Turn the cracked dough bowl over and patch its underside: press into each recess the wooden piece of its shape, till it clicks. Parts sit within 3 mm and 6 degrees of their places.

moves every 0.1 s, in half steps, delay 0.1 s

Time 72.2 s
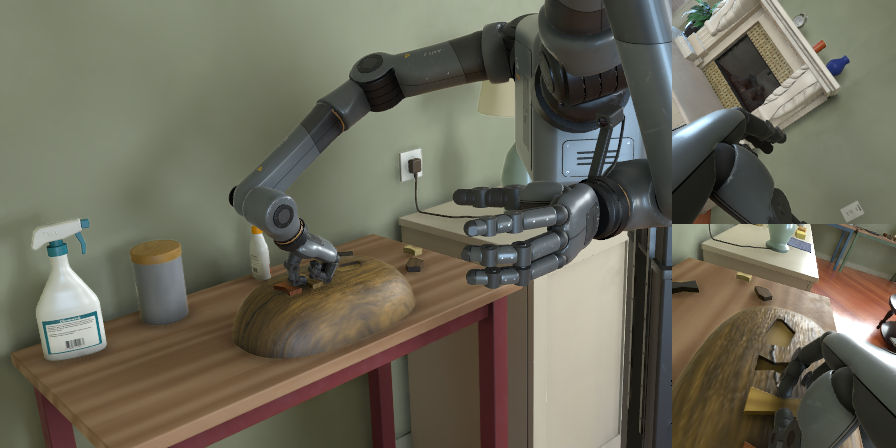C517 R479633611481594528591505542003t517531608i525556609m506545564r486543557e518542632 L527550432400496507507493600096t517513622i529394623m506393625r482393621e562470455

hold
R500502500t502512495i499490494
R502502500t500501500i500499500
Rt500499500i500501500
Rt500498500i500502500
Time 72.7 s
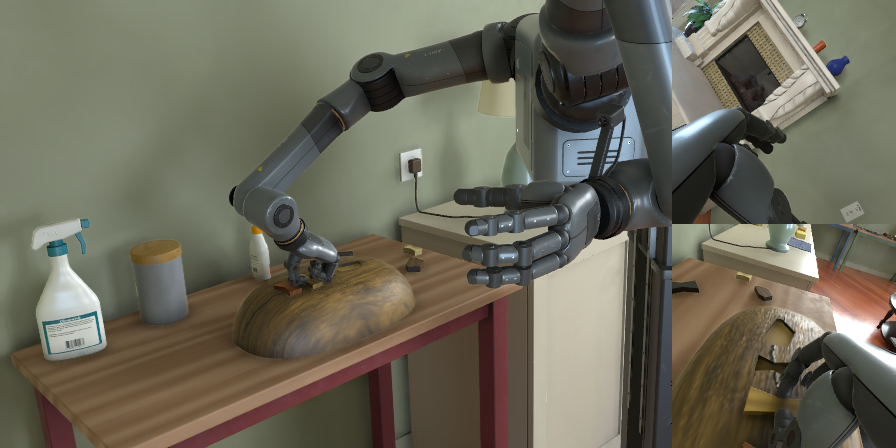C517 R479633611481594528590505542004t517531608i525556609m506545564r486543557e518542632 L527550432400496507507493600096t517513622i529394623m506393625r482393621e562470455

Rt500497500i500503500
R500500500t500497500i500503500
Rt500496500i500503500
Rt500498500i500504500m500500502r500499502
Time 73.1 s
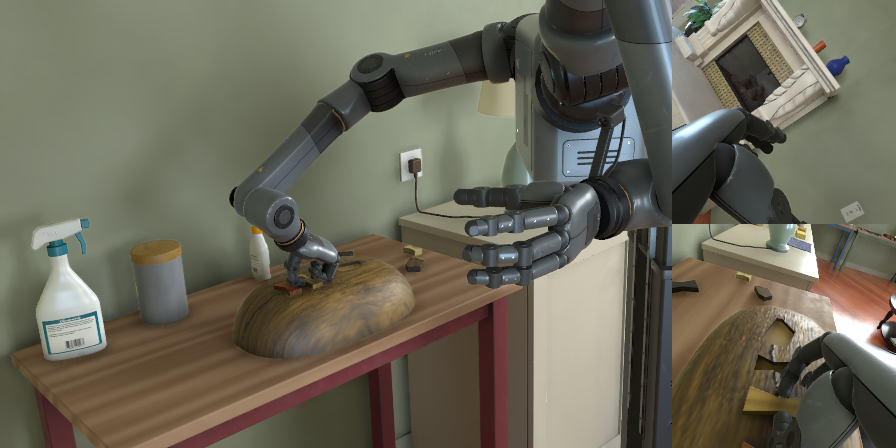C517 R479633611481594528590505542009t517527608i525560609m506545564r486543557e518542632 L527550432400496507507493600096t517513622i529394623m506393625r482393621e562470455

Rt500501500m500499505r500499504
Rt500502500r500499504
Rt500503500m500500504r500499504
Rm500500504r500499504
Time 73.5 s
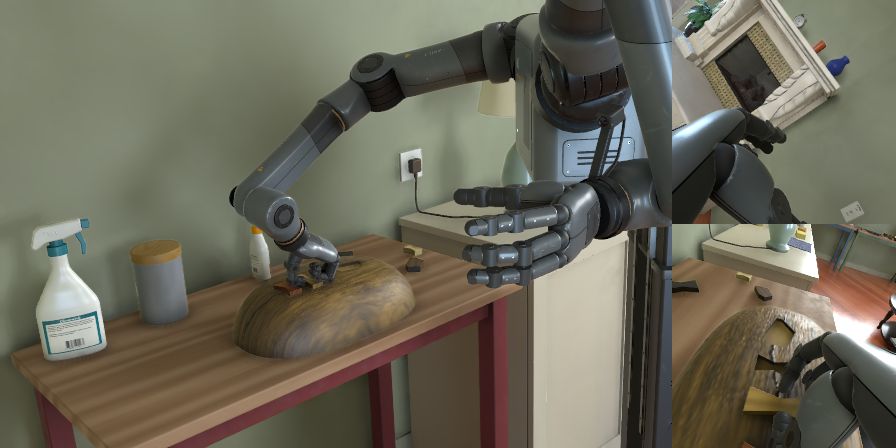C517 R479633611481594528590505542009t517528608i525562609m506544569r487541561e518542632 L527550432400496507507493600096t517513622i529394623m506393625r482393621e562470455

Rm500500505r500499504
R500494500r500500503
R502478502r500500502
R511470515t500497500i500504500m500500501
